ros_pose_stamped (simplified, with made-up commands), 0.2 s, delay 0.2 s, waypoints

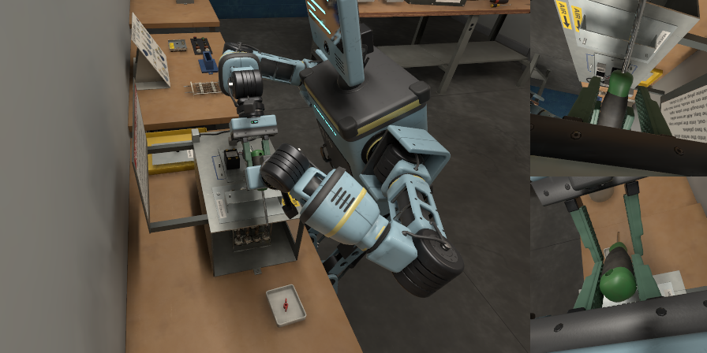R 420 187 1161, 0 71 -71, 100 -1 -1, 33. L 420 219 1141, -1 -66 -75, 100 0 -1, 45. Base. Camera 618 822 1715, -24 -71 -66, -96 27 6
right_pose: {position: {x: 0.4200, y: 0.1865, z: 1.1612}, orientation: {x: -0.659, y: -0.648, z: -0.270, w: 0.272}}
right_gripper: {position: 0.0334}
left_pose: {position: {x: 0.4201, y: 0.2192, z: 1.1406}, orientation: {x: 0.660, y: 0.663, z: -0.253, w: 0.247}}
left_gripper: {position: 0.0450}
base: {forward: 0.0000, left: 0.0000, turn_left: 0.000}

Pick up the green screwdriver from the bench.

right_pose: {position: {x: 0.4203, y: 0.1764, z: 1.1645}, orientation: {x: -0.658, y: -0.648, z: -0.270, w: 0.272}}
right_gripper: {position: 0.0002}
left_pose: {position: {x: 0.4195, y: 0.2202, z: 1.1412}, orientation: {x: 0.661, y: 0.664, z: -0.251, w: 0.244}}
left_gripper: {position: 0.0562}
base: {forward: 0.0001, left: 0.0000, turn_left: 0.000}
